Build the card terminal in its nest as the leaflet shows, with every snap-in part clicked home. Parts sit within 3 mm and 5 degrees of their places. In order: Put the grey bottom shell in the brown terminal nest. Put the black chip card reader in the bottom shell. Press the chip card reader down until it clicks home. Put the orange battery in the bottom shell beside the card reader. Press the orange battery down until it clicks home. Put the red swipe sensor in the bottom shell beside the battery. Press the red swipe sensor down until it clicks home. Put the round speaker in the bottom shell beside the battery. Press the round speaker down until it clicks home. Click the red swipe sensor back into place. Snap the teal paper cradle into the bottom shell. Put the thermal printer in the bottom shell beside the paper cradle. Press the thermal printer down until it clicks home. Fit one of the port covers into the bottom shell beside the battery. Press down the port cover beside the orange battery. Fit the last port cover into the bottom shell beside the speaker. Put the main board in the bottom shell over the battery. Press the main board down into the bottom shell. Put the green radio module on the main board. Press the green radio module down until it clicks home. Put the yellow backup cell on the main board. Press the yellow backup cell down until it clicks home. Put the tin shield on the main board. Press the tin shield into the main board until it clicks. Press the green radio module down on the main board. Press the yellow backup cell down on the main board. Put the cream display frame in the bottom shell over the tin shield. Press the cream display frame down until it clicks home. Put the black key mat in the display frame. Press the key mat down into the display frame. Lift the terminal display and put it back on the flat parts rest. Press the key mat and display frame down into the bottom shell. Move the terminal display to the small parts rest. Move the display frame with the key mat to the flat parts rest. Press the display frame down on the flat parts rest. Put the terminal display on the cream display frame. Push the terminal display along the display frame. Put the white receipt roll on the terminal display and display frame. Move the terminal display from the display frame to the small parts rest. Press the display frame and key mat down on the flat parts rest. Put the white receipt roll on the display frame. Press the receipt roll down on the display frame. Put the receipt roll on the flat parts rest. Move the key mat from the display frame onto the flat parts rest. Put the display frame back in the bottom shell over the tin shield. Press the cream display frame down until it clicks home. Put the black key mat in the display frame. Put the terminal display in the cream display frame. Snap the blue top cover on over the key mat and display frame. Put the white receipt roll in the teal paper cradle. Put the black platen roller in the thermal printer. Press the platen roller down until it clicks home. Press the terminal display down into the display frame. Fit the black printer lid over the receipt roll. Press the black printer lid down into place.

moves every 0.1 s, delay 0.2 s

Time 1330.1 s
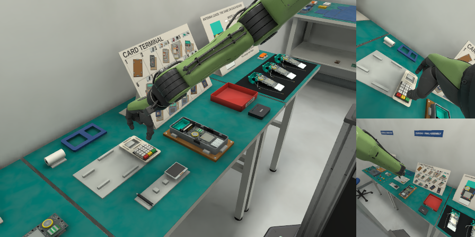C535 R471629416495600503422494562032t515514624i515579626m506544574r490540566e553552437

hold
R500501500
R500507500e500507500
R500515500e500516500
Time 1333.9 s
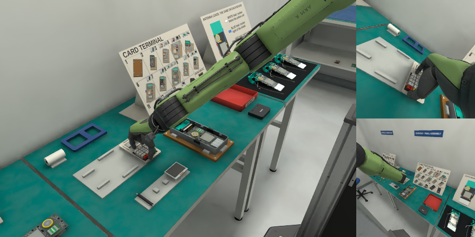C535 R471648416495600503422494562037t515511624i515583626m506544574r490540566e553572436

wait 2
R500503501
hold
R501505501t501502500i501498501
Re501504500
Ri501497501
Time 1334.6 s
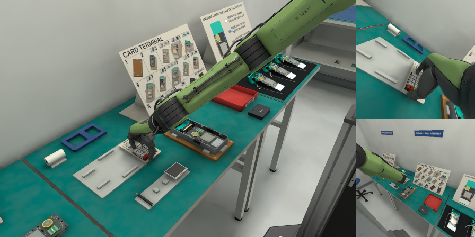C535 R471649416495600503422494562038t515510624i515584625m506544574r490540566e553573436

hold
hold
Rt500502501
hold
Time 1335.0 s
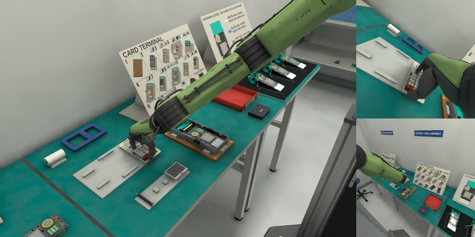C535 R471649416494600504422493562038t515511624i515583625m506544574r490540566e553573437

R500506500i500497500
R500507500t500505500i500495500
R500508501t501508499i501492499m500500498r500500498
Rt501507499i501492500m500500497r500500497
R501508501m500500497
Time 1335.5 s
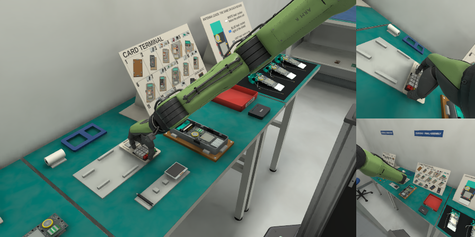C535 R471649416494600503422494562038t514510625i514583625m506544574r490540566e553573437

Rm500500497r500501498
Rr500501498
Rm500500498r500501498
Rm500500497r500501497
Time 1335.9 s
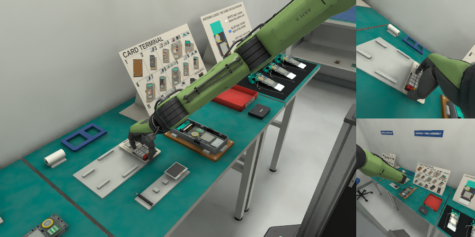C535 R471649416494600503422493562038t515510624i515583625m506544570r490541562e553573437

R501508500
Ri501494500m500500497r500500498
Rt501506500
Rt500505500
Ri500495500
Rm500500501
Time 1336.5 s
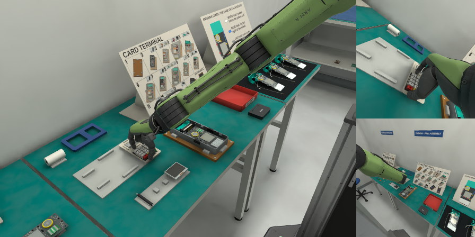C535 R471649416494600503422493562038t515510624i515583625m506544566r490542559e553573437

hold
R501509500r500500501e501505498
R501510500m500500501
Rt501504500
hold
Rt501505500
R502510501
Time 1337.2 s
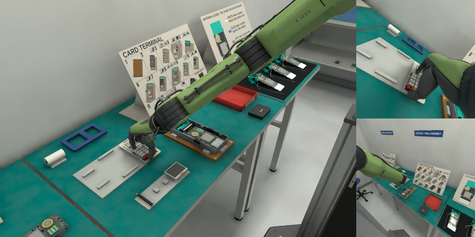C535 R471649416494600504422493562038t514510624i514583625m506544567r490542560e553574437

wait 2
R501511501i501494500
R501512501r500500499e501506497
Rm500500499
Rt501504500
Ri501494500
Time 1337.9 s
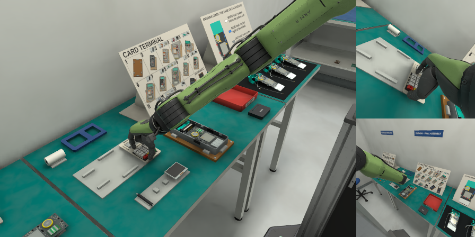C535 R471649416494600504422493562038t514511624i514584625m506544567r490542559e553574437

Rm500500501r500500501
Ri501495500
Rt501503501
R501513502t501502501i501496501m500500501r500500501
R501514502m500500502
Rt502503500i502494500
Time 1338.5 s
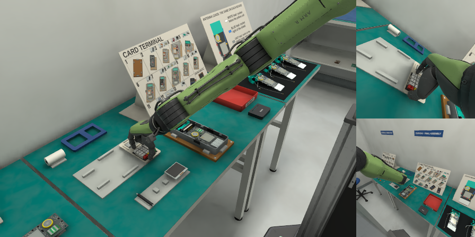C535 R471649416494600504422493562038t513511624i513584625m506544568r490542560e552575437

R501515503t502505500i502491500m500500499
Rm500500499
hold
Rm500500499r500500499
hold
Rm500500498r500500498
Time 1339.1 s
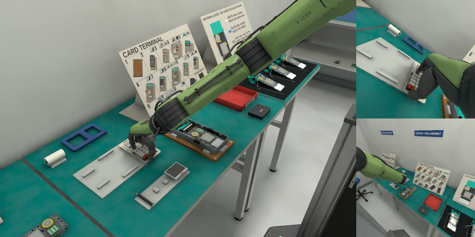C535 R471649416494600504422493562037t513512624i513585625m506544568r490542560e552575437

Rt502504500i502492500
R502515504i502493501
Rt502503501
Ri502494501m500500501r500500501
Ri502493500
Rt502506500i502491500
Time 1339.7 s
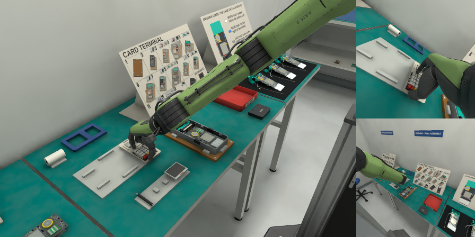C535 R471649416493600504422493562037t513512624i513585625m506544566r490542559e552575437

Re503506499
R501517503
R501517504
hold
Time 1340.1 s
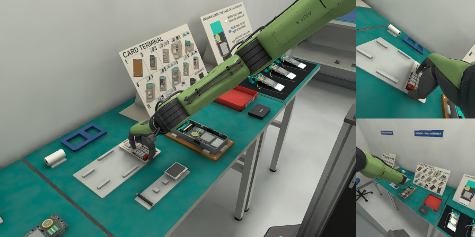C535 R471649416493600504422493562037t513512624i513585625m506544567r490542559e552575437

hold
Rm500500499r500500499
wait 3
R502518505
Re504506500
hold
hold
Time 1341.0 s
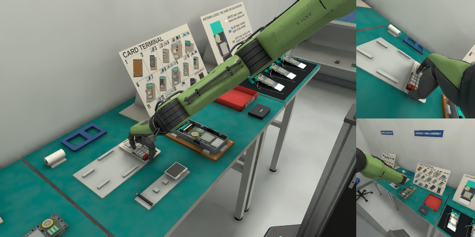C535 R471649415493600504422493562037t512513624i513585625m506544566r490542559e552576437

R501518505
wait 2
R502516505
R502510506e504495500
R501501506e504486499
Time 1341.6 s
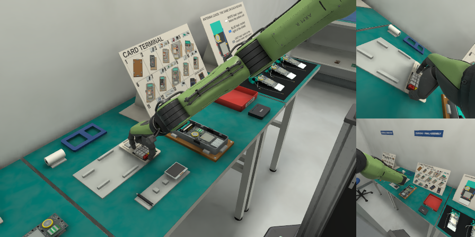C535 R471649415493600504422492562037t512513623i512586625m506544566r490542559e552576437

R501491505e503479499
R501484502e501478499
R502483500t501506500i501494500m500501499r500501499e500483499
Rt500495500i500506500m500500506r500499506
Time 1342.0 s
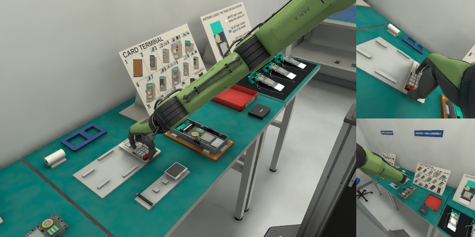C535 R471648416495600504422494562034t515513624i515581625m506544566r490542559e553571437

R500500500m500500506r500499506
Rm500500506r500499506
Rm500500504
hold
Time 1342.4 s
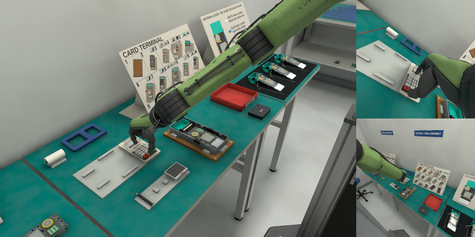C535 R472644417495600503422494562034t515513624i515581625m506544571r490541563e553567437

Rr500500501
hold
R500498500
R500494500e500495501
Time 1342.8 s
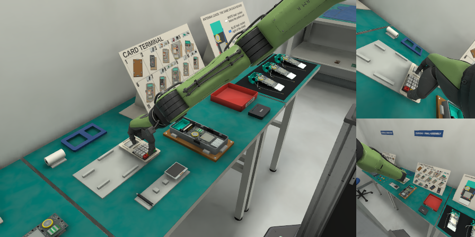C535 R472644417495600503422494562037t515511624i515582625m506544574r490540566e553567437

R500490500e500491500
R500492500
R501497500
hold
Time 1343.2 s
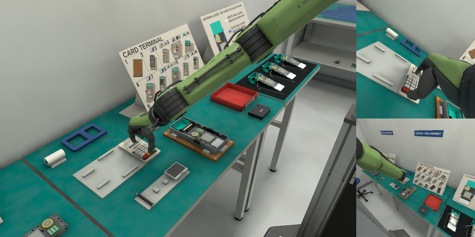C535 R472642416495600503422494562037t515511624i515582625m506544574r490541566e553565437

hold
hold
hold
Rt506503501i500505500m500500501
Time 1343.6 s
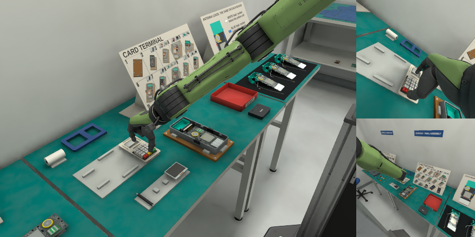C535 R472641416495600504422494562037t515511624i515582625m506544574r490541566e553565437

Rt531519498i502519498m499501517r500499508
Rt551542485i506541488m497533547r499509535
Rt546562467i508549477m498587540r495552552
Rt515568456i509536478m499603505r494593528
